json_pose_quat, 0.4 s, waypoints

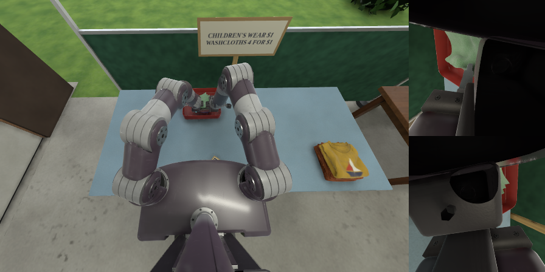R 586 -62 67, 52 14 -84, 85 0 53, 20. L 590 28 67, 51 -4 -86, -86 1 -51, 21. Base. Camera 2 -2 842, 42 -1 -91, -3 -100 0
{"right": {"position": [0.586, -0.062, 0.067], "rotation": [0.147, 0.666, 0.691, 0.240], "gripper": 0.020}, "left": {"position": [0.590, 0.028, 0.067], "rotation": [0.176, -0.676, 0.687, -0.200], "gripper": 0.021}, "base": [0.000, 0.000, 0.000]}

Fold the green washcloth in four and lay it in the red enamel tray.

{"right": {"position": [0.591, -0.062, 0.075], "rotation": [0.146, 0.666, 0.691, 0.240], "gripper": 0.034}, "left": {"position": [0.595, 0.028, 0.074], "rotation": [0.177, -0.675, 0.688, -0.200], "gripper": 0.034}}
